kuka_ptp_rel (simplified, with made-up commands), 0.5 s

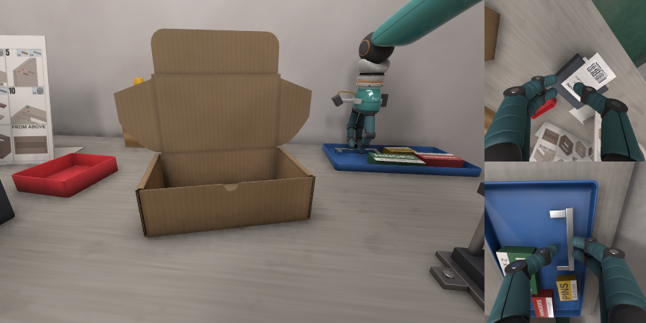R joints 82 93 -103 55 124 -65 18, 404 -691 28, -1 -1 -100, 68 -73 0, 20, tips 0 -19 146, 12 17 146, -12 18 147. L joints 110 33 -78 56 102 -89 -51, 602 48 162, -1 -8 -100, 12 99 -8, 24, tips 0 21 145, 12 -20 146, -12 -20 146. Torso joints 449. Base. Head -42 21. Camera 174 -62 211, 69 -63 -36, -67 -74 0

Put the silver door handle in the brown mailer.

R: PTP_REL {A1 0.58, A2 2.58, A3 -0.16, A4 5.30, A5 -1.71, A6 1.48, A7 2.61}
R: GRIP(20.7)
L: PTP_REL {A1 0.07, A2 0.07, A3 0.02, A4 0.14, A5 0.00, A6 -0.02, A7 0.09}
L: GRIP(24.3)
